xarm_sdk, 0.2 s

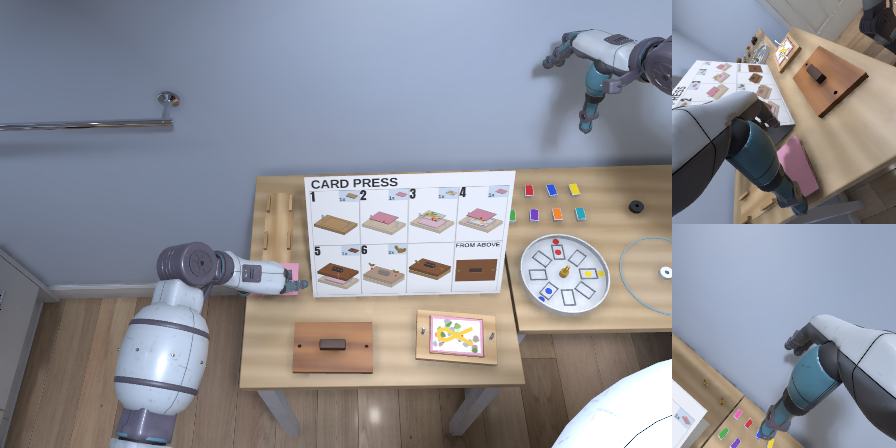R 702 -329 1216, 13 7 -99, 99 5 14, 119, tips 21 -14 152, 30 130 154, 6 130 155. L 613 282 872, 33 -8 -94, 22 98 -1, 85, tips 21 13 152, 22 -129 153, 9 -54 93. Base. Camera 86 199 1991, 50 -7 -87, -21 -98 -4
right.set_servo_cartesian([702.0, -329.2, 1216.1, 172.1, -3.8, 93.3])
right.set_gripper_position(850)
right.move_thumb(21.3, -13.6, 151.9)
right.move_index(29.9, 129.6, 153.6)
right.move_middle(5.8, 130.3, 154.5)
left.set_servo_cartesian([613.3, 282.3, 871.6, -179.4, 20.1, 167.6])
left.set_gripper_position(605)
left.move_thumb(21.4, 13.5, 151.9)
left.move_index(21.6, -128.9, 153.0)
left.move_middle(8.6, -54.3, 93.0)
base.move(0.0, 0.0, 0.0)

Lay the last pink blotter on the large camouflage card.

right.set_servo_cartesian([702.0, -329.3, 1216.1, 172.1, -3.8, 93.3])
right.move_thumb(21.2, -13.5, 151.9)
right.move_index(30.0, 129.5, 153.6)
left.set_servo_cartesian([614.6, 283.6, 858.6, -178.9, 19.8, 167.8])
left.move_thumb(21.5, 13.1, 152.7)
left.move_index(21.7, -128.6, 153.2)
left.move_middle(8.6, -54.2, 92.5)
base.move(0.1, 0.0, 0.0)
